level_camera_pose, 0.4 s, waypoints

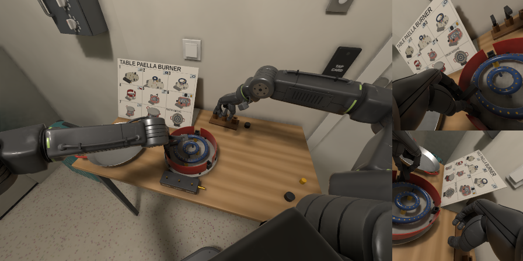R 110 385 449, -1 100 0, -72 0 70, 20, tips 10 22 104, 18 55 105, 3 55 105, -8 34 56, -18 33 50. L -110 454 366, 2 100 3, 18 2 -98, 7, tips 14 -30 105, 18 -50 106, 5 -49 105, -8 -34 55, -18 -33 50. Base. Head -26 46. Camera 557, 0 72 70, 100 0 0
R528596362499600500428500570020t500500500i500500500m500500500r500500500l500500500 L472614342502600503518502402007t500500500i500500500m500500500r500500500l500500500 B500500500 E500500

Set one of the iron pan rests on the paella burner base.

Rt500499500 L472616341502600503518502402000t499486495i500505498m500509495l501500499
